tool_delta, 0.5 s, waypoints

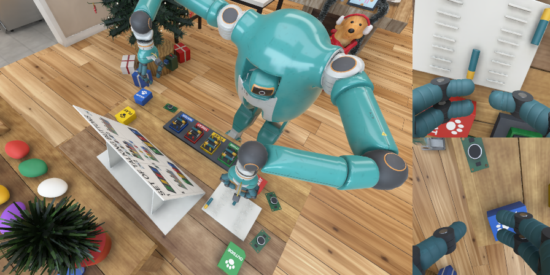R -217 579 733, 0 100 0, -71 0 -70, 32, tips 0 -25 145, 12 24 147, -12 25 147. L 128 649 243, 0 100 1, -91 0 42, 14, tips 0 16 130, 12 -15 131, -12 -15 131. Base. Camera 711, 3 82 58, 100 -4 0

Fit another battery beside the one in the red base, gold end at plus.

R500500500500500500501t500500500i500500500m500500500 L515488529499500522501t500500500i500499501m500500500 B500500500
